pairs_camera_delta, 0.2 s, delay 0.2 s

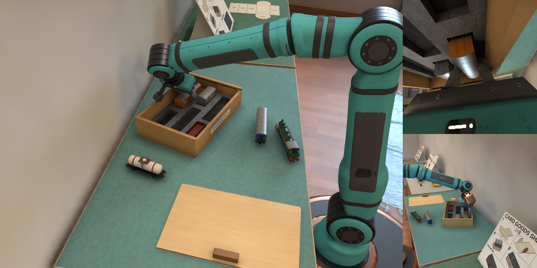R -48 -141 1185, 28 31 91, -87 -31 37, 38. Camera 684, 1 -78 -63

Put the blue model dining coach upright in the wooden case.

position x=+7 y=-50 z=-48
